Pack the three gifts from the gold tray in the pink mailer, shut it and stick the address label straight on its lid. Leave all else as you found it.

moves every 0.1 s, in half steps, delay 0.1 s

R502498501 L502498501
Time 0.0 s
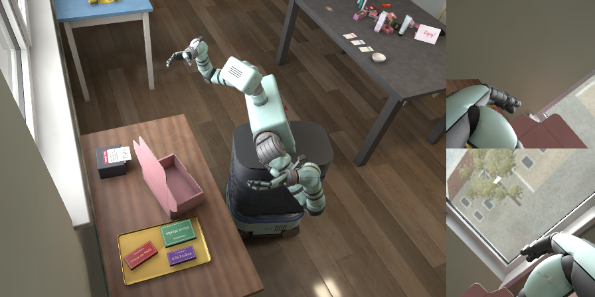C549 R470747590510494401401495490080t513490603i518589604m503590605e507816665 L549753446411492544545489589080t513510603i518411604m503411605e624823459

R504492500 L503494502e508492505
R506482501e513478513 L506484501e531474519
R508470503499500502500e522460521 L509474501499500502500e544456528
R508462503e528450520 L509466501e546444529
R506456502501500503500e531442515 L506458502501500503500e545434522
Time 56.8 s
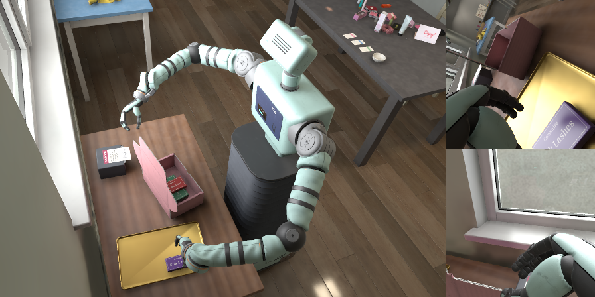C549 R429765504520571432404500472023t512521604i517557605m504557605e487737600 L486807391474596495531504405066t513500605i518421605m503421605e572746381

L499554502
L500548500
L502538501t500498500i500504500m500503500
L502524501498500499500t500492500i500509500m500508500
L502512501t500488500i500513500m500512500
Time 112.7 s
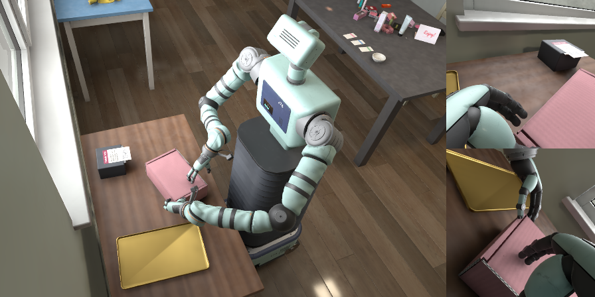C549 R499801475501600501420502440073t513497605i518583606m504583605e505778560 L477804446503564577596478515039t512487604i518435605m503436605e568754402

R469454517494508515500 L498474492477504516500t502491499i500505499m500502499
R445468526493510517500t500500499i500499499m500496500 L502470489473504519500t503491499i500506499m500503499e504466477
R427486534493510517500t500498499i500499499m500495500 L507470488471504518500t501499500i500502500m500502500
R417496539490510517500t500499499i500500499m500495500 L510470487471504518500t501500500
R414500540490510517500i500497500m500495500e467466560 L511470490471504518500t501495499i500503500m500502500
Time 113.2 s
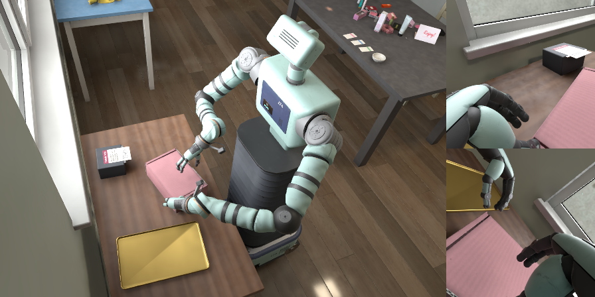C549 R485794481487599495416487447060t513504605i518576606m504577605e500775565 L477798442494580559599497515026t512479604i518441605m503439605e570746396

R414502540492510518500t500503500i500496500m500495500e470464555 L517474494472504516500t500502500i500499500m500501500
R414500540492512518500t500504500i500496500m500495500e478466550 L524478495474504517500t500498500i500502500m500501500
R415500538492512518500i500496500m500495500 L527484497473504519500t500502501m500501500
R415500538490510517500t500506500i500496500m500495500 L533488499471502518500i500501500m501500500
R415500538490510517500t500504500i500496500m500495500 L534490501471502518500t500495499i500503499m500502500
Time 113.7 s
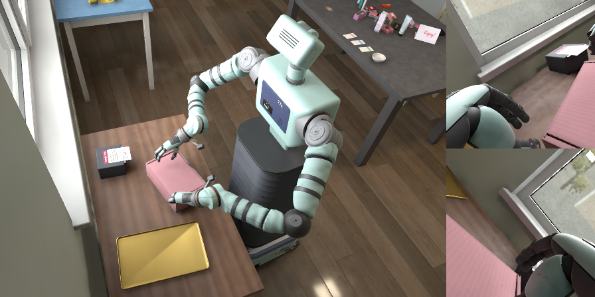C549 R460795491470595489415468458049t513508605i518571606m504569605e494766580 L482793440481591537598517510024t513478604i518443605m503441605e577745392

R414500540492510518500t500506500i500493500m500495500e490476529 L534490501471504518500t500497500i500504500m500504500
R414502540492510518500i500495500m500495500e491478523 L534492501473504519500
R415502538492510518500i500495500m500495500e494484518 L534492501474504517500t500499501m500504501
R421500537490510517500t500504500i500494500m500495500e495488509 L534492501474504517500t500499500i500501500m500501500
R427500534491510516500t500504500e495492504 L530494501476504514500t500493498i500504499m500502499
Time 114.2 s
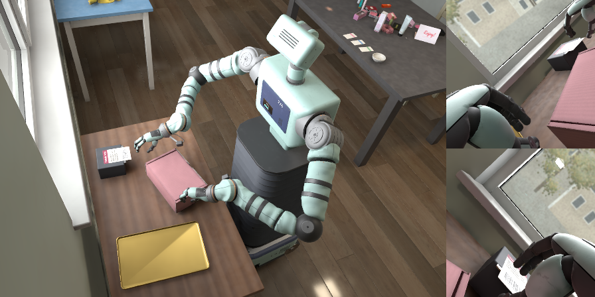C549 R435795502454587485418452469035t513515605i518563606m504562605e492760588 L490791439466593513594535500016t513475604i518446605m503445605e588752392

R446498524495508513500t500504500 L521494500482502511500t500499500i500501500m500501500
R468498516498506508500t500503499i500497499m500498499 L512496500492500507500t500494498i500503499m500503499
R486498508498502503500t500508498i500494498m500497499 L506496501496500502500t501490497i500506498m500504499
Rt499501500i500501500m499500500 Lt500503501i500498501m500500501
Ri500502501m500501501 Lm500499501
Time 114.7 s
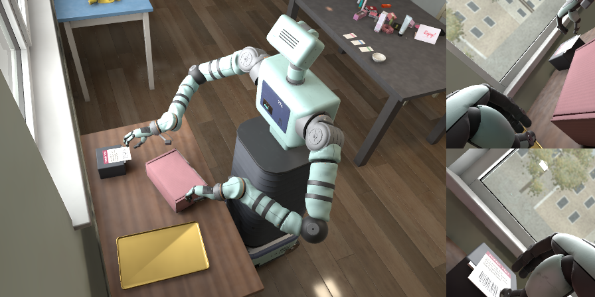C549 R424795507447583483421444475022t513522604i518555604m504557605e491759589 L494790439459591502591541494003t514466602i518452603m503449604e594755393

hold
Rt500499500
hold
R503498499 L502498501
hold
R503496499
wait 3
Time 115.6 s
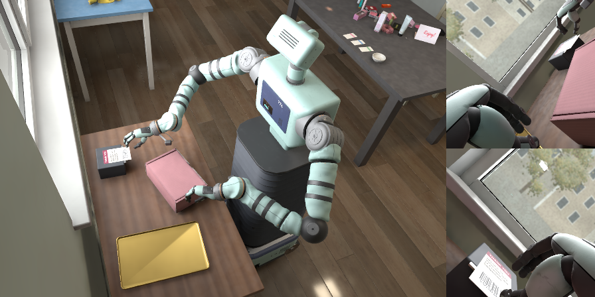C549 R424795506447583483421444475026t512520604i518558606m504559606e491759589 L494790439459591502591541494014t513474604i518447605m503447605e593755393

R500506500
R498516499
R497528498500502500500
R495534497499502502500
R490530497499502506500
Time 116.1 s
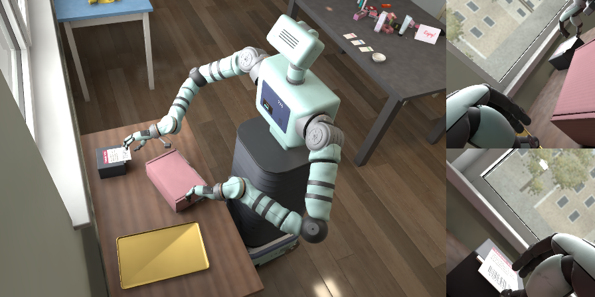C549 R423801506446583484421444476026t512520604i518558606m504559606e492761587 L494790439459591502591541494014t513474604i518447605m503447605e593755393

R489522498498500508500t500502501i500498500m500498500
R489512498497500510500t500504499i500496499m500498499
R490504497497500510500t500502500i500497500m500497500
R494498499498500508500t500501500i500499500m500499500
R498494499499500506500t500505499i500497499m500498499
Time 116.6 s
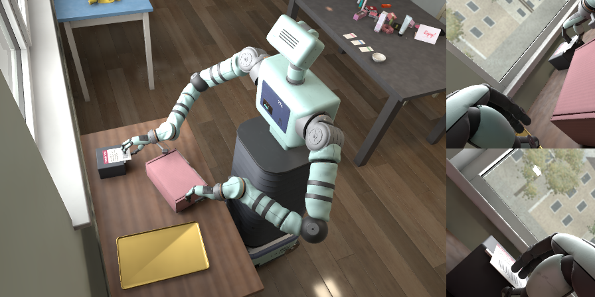C549 R420805505440578482425438477021t513522604i518555605m504556605e494765583 L494790439459591502591541494014t513474604i518447605m503447605e593755393

R500492500500500504500t500501500i500498500m500498500e497496498
R502492501500500504500t500504500i500496500m500495500e497496498
R502492501497500505500
R502494501t500503500i500495500m500495500
R500494500499500502500t500504500i500495500m500495500
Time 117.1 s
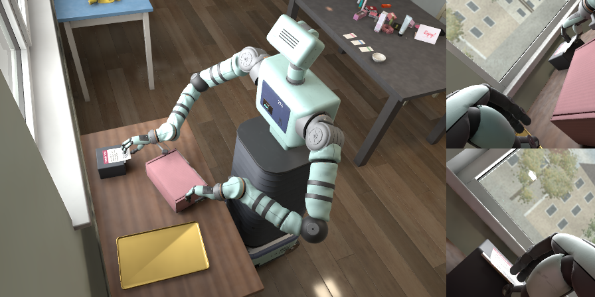C549 R419804505437575481428434478012t513526604i517551605m504552605e494765583 L494790439459591502591541494014t513474604i518447605m503447605e593755393

Ri500495500m500495500
R502496501499500502500t500504500i500495500m500495500
Rt500504500i500495500m500495500
Rt500504500i500495500m500495500
Rt500505500i500500499m500500499
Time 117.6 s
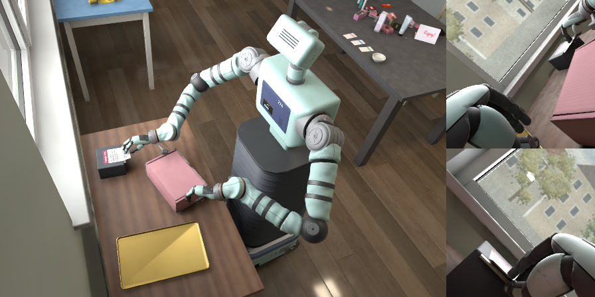C549 R419804505436574481429433479003t513530605i518545606m504546606e494765583 L494790439459591502591541494014t513474604i518447605m503447605e593755393

Rt500505498i500496498m500497498
Rt501511496i499492497m500495497
Rt502515494i499487495m500492497
R500492500t502515494i499487495
R499486502
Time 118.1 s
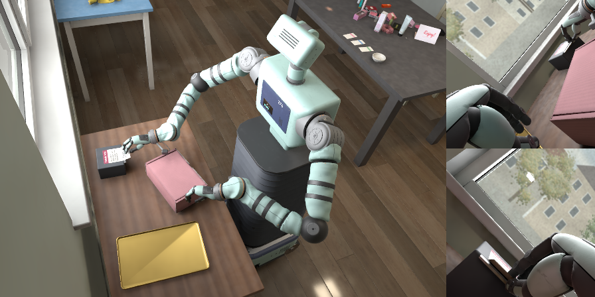C549 R419803505436574481429433479000t513533604i518544606m503545606e494765583 L494790439459591502591541494014t513474604i518447605m503447605e593755393

R497472501t501513495m501493496
R498452499
R504430500m500495497e484472516
R512416503501498503500e481466524
R527416502499494506500
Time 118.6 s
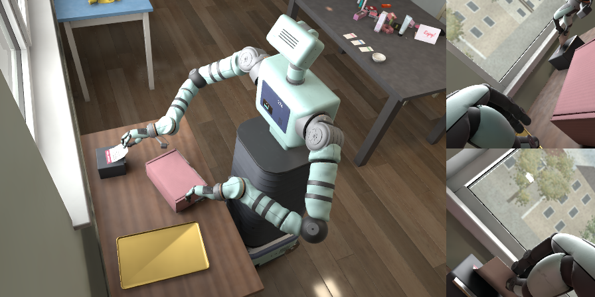C549 R418791505436574481429433479000t513534604i519542605m504543605e492761586 L494790439459591502591541494014t513474604i518447605m503447605e594755393

R542428499495490509500
R563452488494486510500
R581478473493484512500
R590494465493484512500e522526501
R594502462495486513500e522530494 L499498502
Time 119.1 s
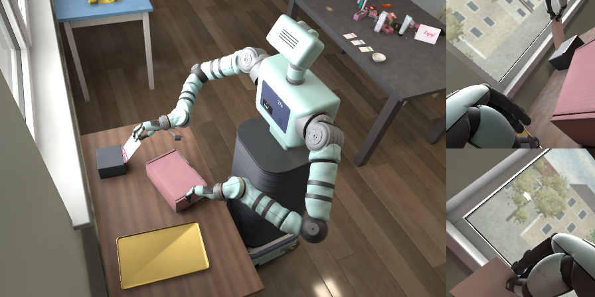C549 R435778500432567470438426474000t513534604i519542605m503543605e494760593 L494790439459591502591541494014t513474604i518447605m503447605e593755393

R595506460495486513500e525534489 L487498514
R593506459493484512500e527536486 L474500529
R593506459493484512500e527534486 L458500545
R592506461494484510500e524532482 L448498553
R589506462494484510500e523528481 L458498545
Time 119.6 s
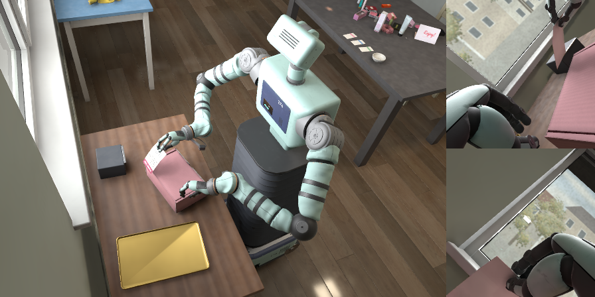C549 R460780489430557457451418471000t513534604i519542605m503543605e501769590 L486791446459591503591541494014t513474604i518447605m503447605e586758397

R583504465494486510500e521526480 L476498530
R562502474495490509500e515518483 L490496513
R540500484497494505500
R517498494499496502500
hold
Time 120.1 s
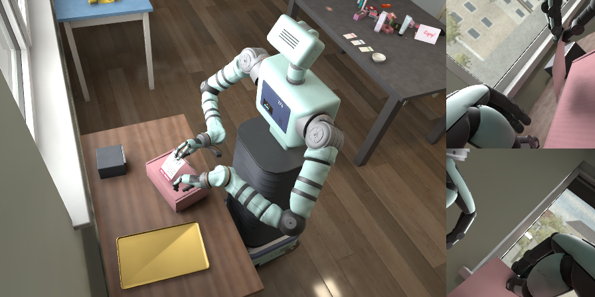C549 R477781481431550448460413470000t513534604i519542605m503543605e506775585 L481791451459591502591541494014t513474604i518447605m503447605e578761402

hold
hold
Rt502512495i497489495
R503500499
R503508499498502499500
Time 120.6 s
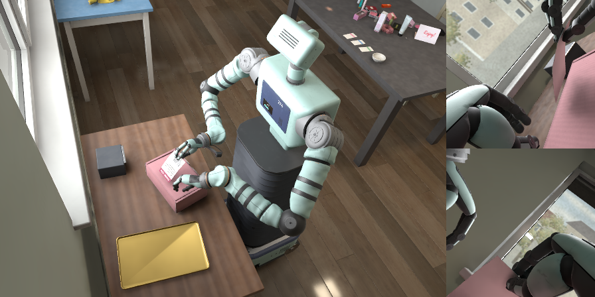C549 R477781481431550448460413470000t512534603i516542605m503543605e506775585 L481791451459591502591541494014t513474604i518447605m503447605e578761402

R505518503497504498500i501490495
R508528507497504498500
R511530509 L501498503
R515530511499502497500 L497498505
R516528512 L485500517
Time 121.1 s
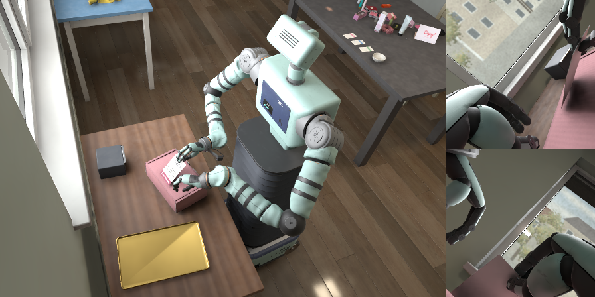C549 R478788482431550448458413473000t512535603i515543605m503543605e510778585 L481791451459591502591541494014t513474604i518447605m503447605e578761402

R515528511502500497500 L469502533
R513530510506500494500e504500505 L457506547
R511530509507500492500 L448510558
R508528507507500492500t501511496 L452514555
R506524506507500492500 L464520542e462508538
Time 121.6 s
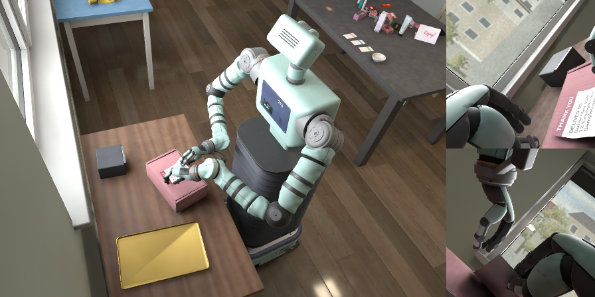C549 R482797485433555451453417470000t512535603i515543605m503543605e513779587 L470794462460591502591540494015t513474604i518447605m503447605e568764411

R505514503503500495500 L479520527
R504506500501500498500 L492518514
L498516503
L502516501
L502514501
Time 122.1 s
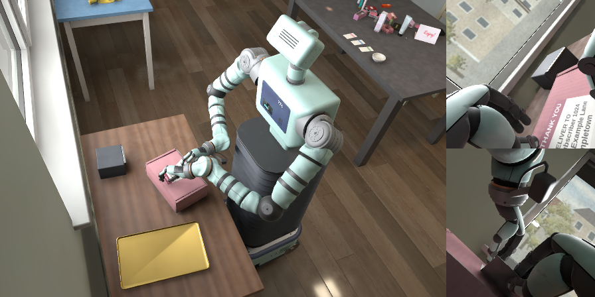C549 R482800485435559452451419468000t512534603i515542605m503543605e514780587 L465800467459591502591541494015t513474604i518447605m503447605e562767418

L502510501
L503508499
L501508498t500503501
hold
Lt500505501
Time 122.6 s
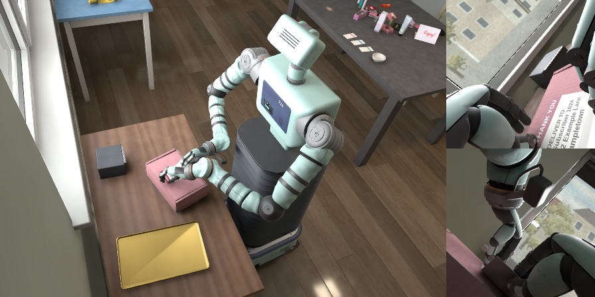C549 R483800485435559452451419468000t512534603i515542605m503543605e514780587 L466801468459591503591541494011t513471603i518447605m503447605e563768419

Lt500506502
Lt500507502
Lt500508502
R499498502
Lt500509502
hold
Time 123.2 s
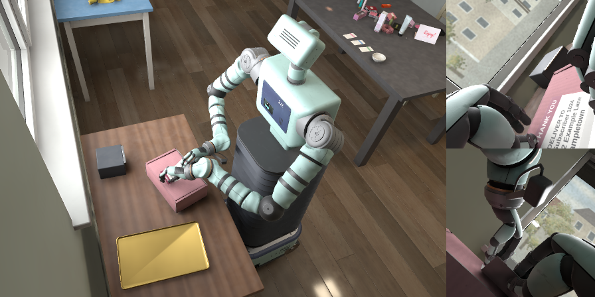C549 R483800485435559452451419468000t512534603i515542605m503543605e514780587 L466801468459591503591541494012t513471604i518447605m503447605e563767419

Lt500510502
Lt500511502
R499498502501500498500t500509497i501491497m501497499
R499498502502500497500t500503499i501497499m500499499 Lt500512502
R498496499504500493500t500499500i500501500m500501500
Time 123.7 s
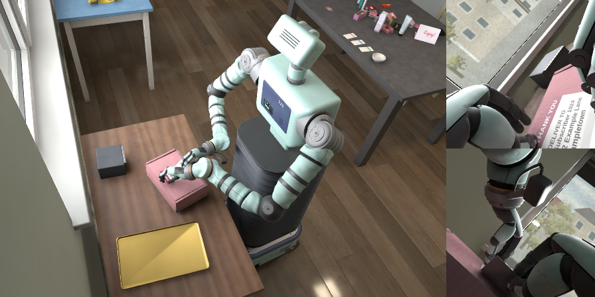C549 R482800485435559452450420467000t512534603i516543605m503543605e514780587 L466801468459591503591541494012t513472604i518447605m503447605e563767419

R497496498510500487500t500499500 Lt500513502
R497496498516500481500t500498500i499502500m500502500
R495496497518500478500t500497500i499502500m500503500e484492495 Lt500513502
R493496496516500477500t500492501i499507500m500507500 Lt500514502
R493498496519500476500t500489501i501507500m500507500
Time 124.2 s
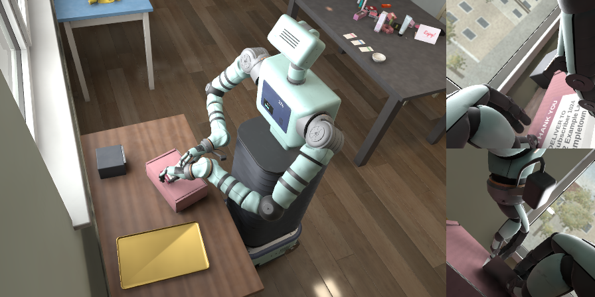C549 R482800485446574460439433459000t513533603i515546605m503546605e512779587 L466801468459591503591541494013t513473604i518447605m503447605e563767419

R494498494520500474500t499488501i502506500m500506500
R492498493521500473500t499490501e480492479 Lt500515503
R492498493521500473500t499493501i502502500e477492475
R492496493521500473500e481494473
R494496494521500473500t500499500e482496471 Lt500515502
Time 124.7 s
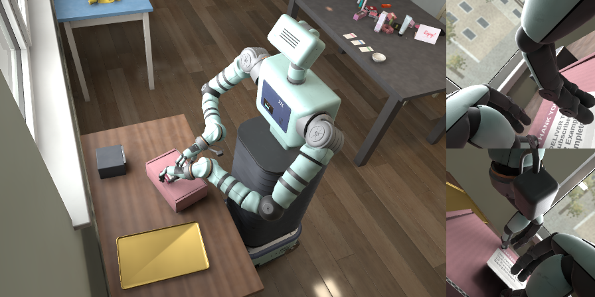C549 R480801484466591476425459448021t512519604i517553605m503553605e507777582 L466801468459591503591541494013t513473605i518447605m503447605e563767419

R496496495518500478500t500501500 Lt500516502
R498498496513500482500t500503500
R502498501509500489500
R508498507504500493500t501504500 Lt500517502
R515494511501500498500t501503500 Lt500517501
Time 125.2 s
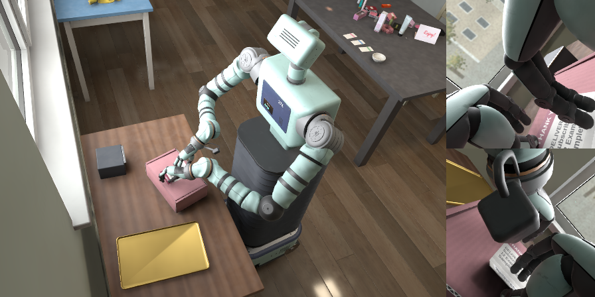C549 R480801484482598488420479444019t512522605i518553605m503553605e504776576 L466801468459591503591541494013t513473605i518447605m503447605e563767419

R519490516t501502500
R519484516 Lt500517501
R516478512t500502500 Lt500517502
R510478506
R505484503 Lt500518502
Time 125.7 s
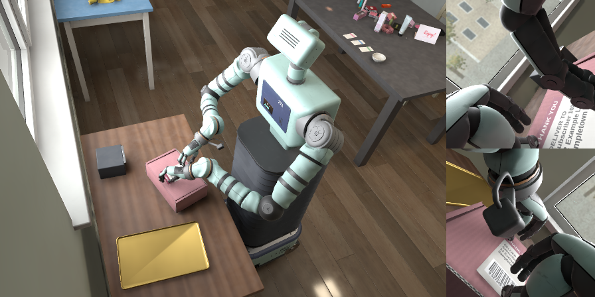C549 R485797488483598488420479444016t513525604i518553605m503553605e507778578 L465801468459591503591541494014t513474604i518447605m503447605e563767419

R502490501
hold
hold
hold
R496498495498498503500 Lt500519502
R487498490493494508500
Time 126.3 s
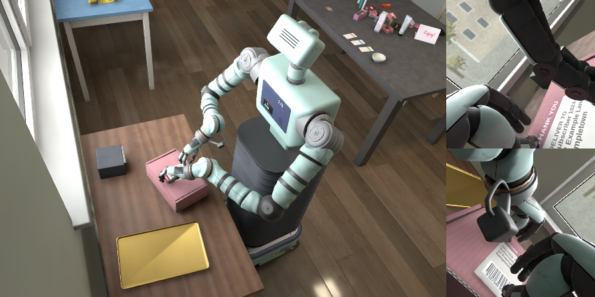C549 R485796488483598488420479444015t513526604i518553605m503553605e507778578 L465801468459591503591541494014t513474604i518447605m503447605e563767419

R476498481487492514500e475478515
R467498476482488519500
R462498473480486523500
R461500472479486525500 Lt500518502
R462506473479484525500
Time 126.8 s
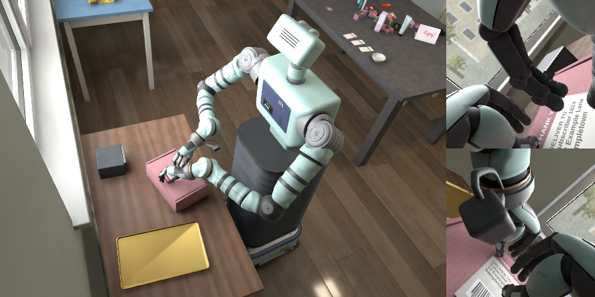C549 R477796482471592474429461441015t513526604i518553605m503553605e502773581 L465801468459591503591541494014t513474604i518447605m503447605e563767419

R467512476480484523500
R476518481483488518500
R482522487488492512500
R491518495494496506500e501502498
R497512501498498503500
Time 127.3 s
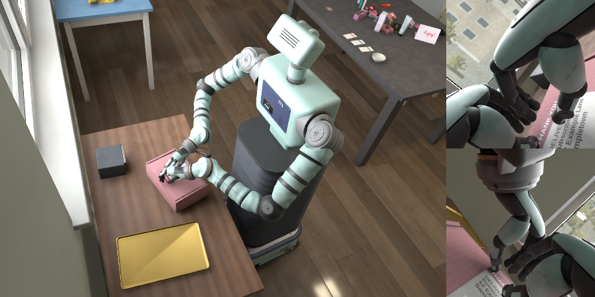C549 R468800476459580456445440442015t513526604i518553605m503553605e501772583 L465801468459591503591541494014t513474604i518447605m503447605e563767419

R500508504
R503506506t499497501
R511504513t499494501
R518502520t498492502
R524502523t498490502
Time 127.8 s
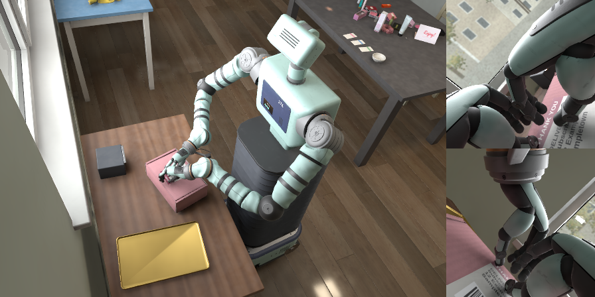C549 R469802477458579455447438442009t514532603i518553605m503553605e502772584 L465801468459591503591541494014t513474604i518447605m503447605e563767419

R527502525t498489502
R529502526t498488502 Lt501518503
R529504526t499487502
R528504523t499487503e515500522
R526504522t499486503e511500520
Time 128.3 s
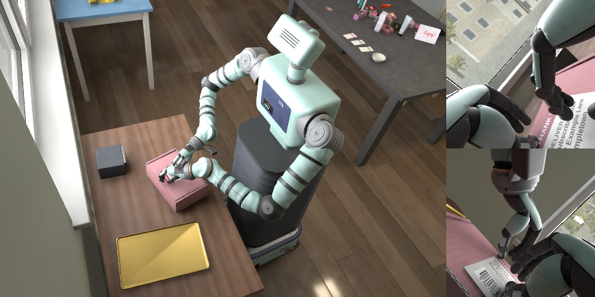C549 R476802484458579455447438442010t512530603i518553605m503553605e507773591 L465801468459591503591541494014t513473605i518447605m503447605e563767419

R518504517t499485503e510500515
R512504512t499484503 Lt501519501
Rt500483503
R503504502t500482503 Lt500519501
Rt500481503
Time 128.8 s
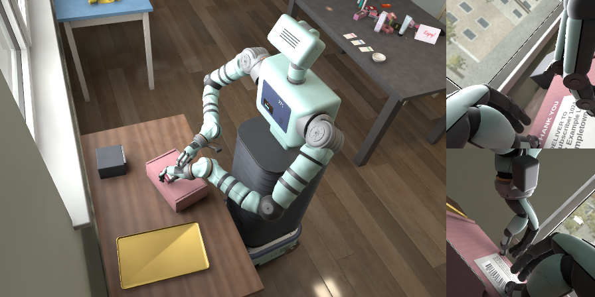C549 R480802487458579455447438442011t512530603i518553605m503553605e509773595 L465801468459591503591541494014t513473605i518447605m503447605e563767419

R502504501t500480503 Lt500519501
Rt500480503
R502500501t500479503 L503504499
R502494501t500476502i500502500m500502500 L503496499t500521501i500498500m500497500
R501478503t500476501 L505480496t500520501
R498462511t500477500i500503500m500503500 L511462493t500518500i500496500m500496500
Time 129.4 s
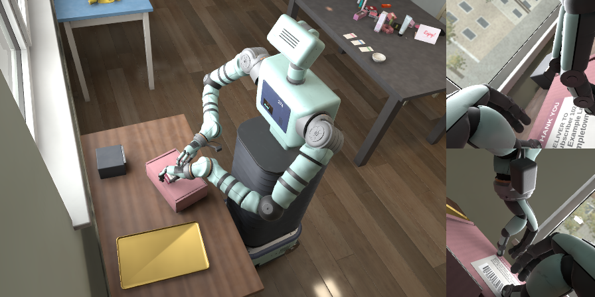C549 R480800487458579455447438442019t513522605i518554605m503554605e509773595 L465800468459591503591541494024t513482605i518446605m503446605e563767419

R489452531t500479498i500507500m500507500 L528450479t500508499i500493500m500493500
R479448552t500503499i500505500m500505500e480448551 L547450463t500494500e532480449
R472458572i500508500m500508500e484432567 L564458449t500495500i500491500m500491500e550478439
R464468586t500504500i500512500m500512500e497424577 L575468442t500496500i500493500m500493500e567478437
R461472591t500498500i500512500m500512500e509418577 L578472437t500504500i500489500m500489500e576474438
